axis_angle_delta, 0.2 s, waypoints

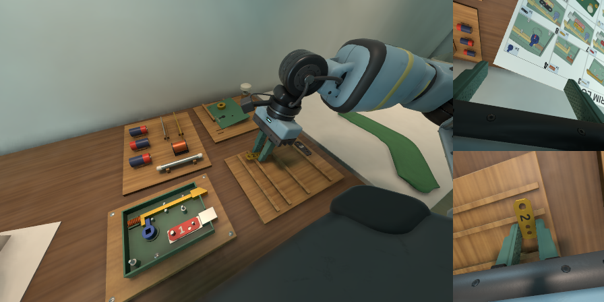R 434 -244 24, 1 25 -97, 100 -7 -1, 22. L 397 300 317, 41 0 -91, 0 100 0, 110. Base. Head -27 48. Camera 229 -36 336, 60 -31 -74, -45 -89 0

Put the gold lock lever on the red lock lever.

right position: 0.0 0.0 1.0; gripper: 0.0
head: 0.1 -0.1
